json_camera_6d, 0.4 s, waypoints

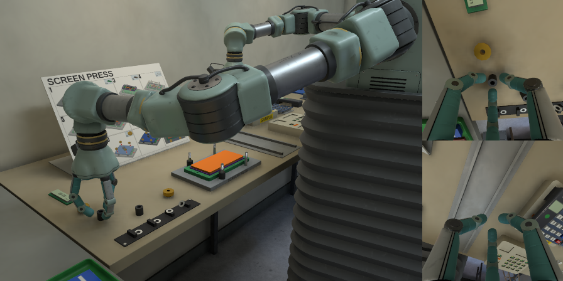R 84 -149 1331, -1 94 33, 67 -24 70, 25, tips 0 -20 147, 18 10 147, -18 10 146. L -243 151 773, 0 94 34, 29 -32 90, 29, tips 0 23 147, 19 -11 147, -19 -11 147. Base. Camera 1229, 0 -94 -34
{"right": {"position": [0.084, -0.149, 1.331], "rotation": [-0.742, -0.228, 0.630, 0.670, -0.245, 0.701], "gripper": 0.025, "thumb": [0.000, -0.020, 0.147], "index": [0.018, 0.010, 0.147], "middle": [-0.018, 0.010, 0.146]}, "left": {"position": [-0.243, 0.151, 0.773], "rotation": [-0.956, -0.102, 0.276, 0.294, -0.322, 0.900], "gripper": 0.029, "thumb": [0.000, 0.023, 0.147], "index": [0.019, -0.011, 0.147], "middle": [-0.019, -0.011, 0.147]}, "base": [0.000, 0.000, 0.000]}

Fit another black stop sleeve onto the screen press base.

{"right": {"position": [0.084, -0.150, 1.331], "rotation": [-0.737, -0.233, 0.634, 0.676, -0.247, 0.695], "gripper": 0.025, "thumb": [0.000, -0.020, 0.147], "index": [0.018, 0.010, 0.147], "middle": [-0.018, 0.010, 0.146]}, "left": {"position": [-0.244, 0.154, 0.774], "rotation": [-0.958, -0.100, 0.268, 0.286, -0.319, 0.904], "gripper": 0.021, "thumb": [0.000, 0.017, 0.147], "index": [0.015, -0.008, 0.147], "middle": [-0.014, -0.008, 0.147]}, "base": [0.000, 0.000, 0.000]}
